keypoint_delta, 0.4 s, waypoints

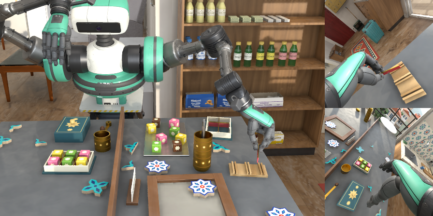R -322 305 1152, 0 100 0, -1 0 -100, 96, tips 15 -12 123, 21 106 124, 4 106 125, -13 107 122, -28 104 102. L 296 539 969, 0 100 -1, -99 1 13, 0, tips 15 -40 124, 25 -51 126, 6 -54 125, -10 -41 57, -22 -40 51. Base. Camera 602, 0 39 92, 100 0 0

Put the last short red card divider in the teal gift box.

R501499501499501500499501500 L477493572503500512494500492t501488496i498506497m500505497r500498499l500500500
